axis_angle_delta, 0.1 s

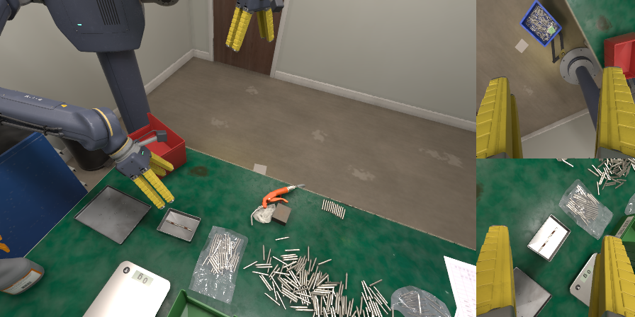R 688 159 188, 24 52 -82, 96 -3 26, 110. L 392 466 446, 0 0 -100, 41 -91 0, 110. Camera 1088 218 756, -62 22 -76, 26 96 7

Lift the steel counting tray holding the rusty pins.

right position: 1.8 0.3 -3.2; rotation: 0.44 0.27 -0.86 12.3; gripper: 11.0
left position: 0.0 0.0 0.0; rotation: -0.90 0.16 -0.40 0.1; gripper: 11.0
